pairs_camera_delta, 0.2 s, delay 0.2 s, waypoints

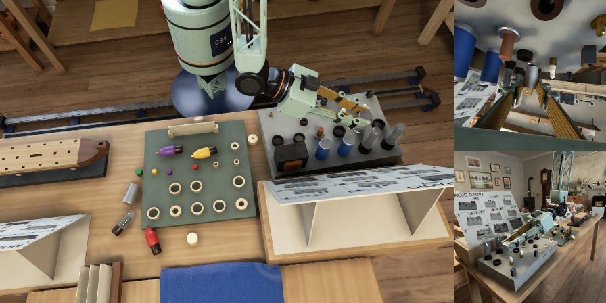R 382 -103 880, 93 30 19, 19 -87 45, 36. Base. Camera 880, -8 -47 -88

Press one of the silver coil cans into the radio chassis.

position x=+1 y=+4 z=+4 rotation rx=+0.0 ry=+0.3 rz=-0.1 grip=-36 | base forward=+0 left=+0 turn_left=+0.0
